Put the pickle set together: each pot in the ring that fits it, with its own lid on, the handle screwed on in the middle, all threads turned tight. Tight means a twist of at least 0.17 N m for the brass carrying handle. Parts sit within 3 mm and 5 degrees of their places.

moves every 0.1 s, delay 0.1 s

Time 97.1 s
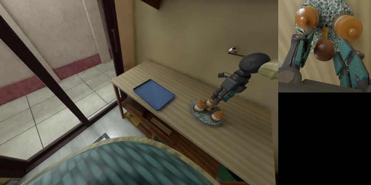C547 R622608341499600500595501531050e664529230

R500500500500449500500
R500500500501448501500e505514499
R499499500501448501500
R499500500501448500500
R499500501501449500500
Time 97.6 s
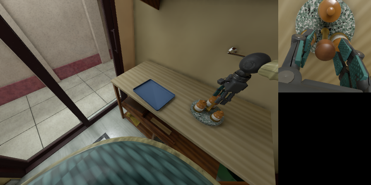C547 R622607341498600500526500597050e666536230

R499500500500449500500e503512502
R500500500500448500500
R500500500501449500500
R500500500501448500500
R500499500501449500500
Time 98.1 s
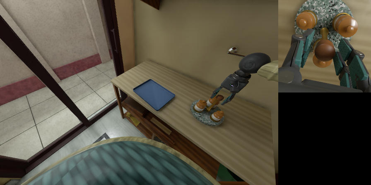C547 R622608341499600500434499575050e667541230

R499500500500449500500e503512501
R499500500500451500500
R500500501500458500500
R499500500500469500500
R499500500500481500500
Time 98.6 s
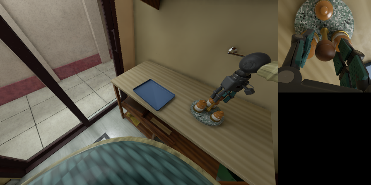C547 R622607341499600500400499496050e669546230

hold
R500499500500499500500
R499500500500500500460
R499500500500500500460
R500500500500500500460
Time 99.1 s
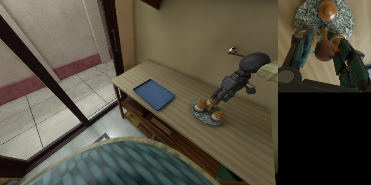C547 R622608341499600500401499485047e669546231

R500499500500500500461
R500499500500501500500
R500499500500514500500
R500500500500533500500
R500500500500545500500
